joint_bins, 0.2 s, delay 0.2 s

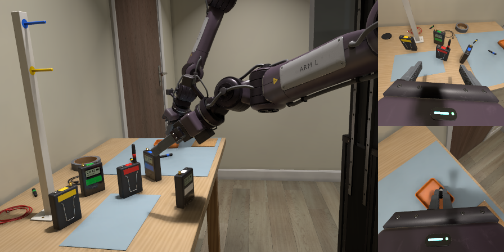R joints 45 66 -113 68 -5 -25 -36, 383 -604 837, 36 -43 -83, -77 -64 0, 8. L joints 3 24 -70 96 29 -28 -160, 395 -61 937, 70 -42 -58, -52 -86 0, 95. Torso joints 945. Base. Camera 400 689 1145, -7 -97 -22, -99 9 -6

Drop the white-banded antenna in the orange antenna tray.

123 120 129 124 131 123 131 60 128 128 128 128 128 128 128 221 128 128 128 128
